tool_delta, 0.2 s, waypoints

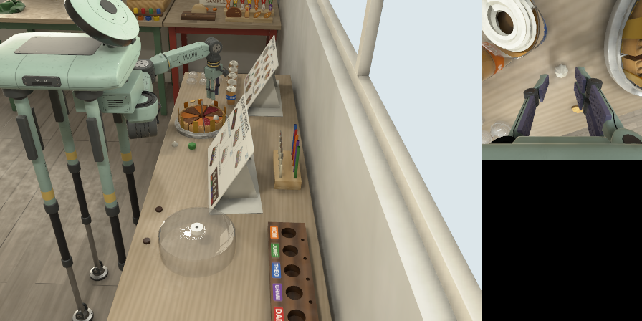R -115 986 2021, 0 100 0, -51 0 -86, 43. Base. Camera 1045, 1 57 82, 100 -2 0

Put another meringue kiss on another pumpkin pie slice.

R500500504500500500499 B500500500
